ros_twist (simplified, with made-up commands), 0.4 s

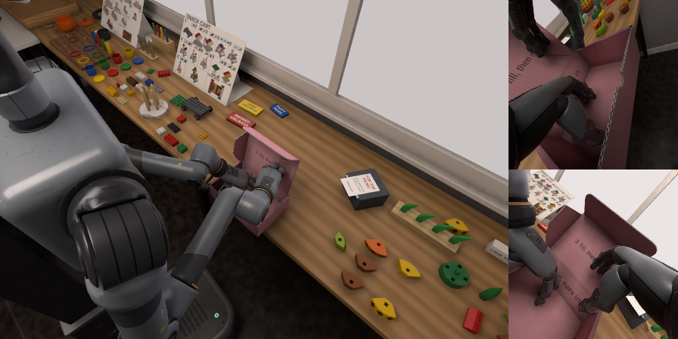R 477 -60 930, 37 21 -91, 78 45 42, 68, tips 16 5 124, 27 89 125, 6 90 125, -16 87 121. L 418 29 818, 1 0 -100, -77 64 -1, 72, tips 17 -3 124, 28 -92 125, 6 -92 124, -17 -93 121. Base. Camera 95 -462 1710, 39 48 -79, 78 -63 0

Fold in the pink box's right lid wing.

right_twist: {linear: {x: -0.119, y: -0.067, z: 0.005}, angular: {x: 0.00, y: 0.00, z: 0.00}}
right_gripper: {position: 0.067}
right_thumb: {thumb_x: 0.000, thumb_y: 0.000, thumb_z: 0.000}
right_index: {index_x: 0.000, index_y: 0.000, index_z: 0.000}
right_middle: {middle_x: 0.000, middle_y: -0.002, middle_z: 0.000}
right_ring: {ring_x: 0.001, ring_y: 0.003, ring_z: 0.000}
left_twist: {linear: {x: 0.000, y: 0.000, z: 0.000}, angular: {x: 0.00, y: 0.00, z: 0.00}}
left_gripper: {position: 0.074}
left_thumb: {thumb_x: 0.000, thumb_y: 0.000, thumb_z: 0.000}
left_index: {index_x: 0.000, index_y: 0.000, index_z: 0.000}
left_middle: {middle_x: 0.000, middle_y: 0.000, middle_z: 0.000}
left_ring: {ring_x: 0.000, ring_y: 0.000, ring_z: 0.000}
cmd_vel: {linear: {x: 0.000, y: 0.000}, angular: {z: 0.000}}
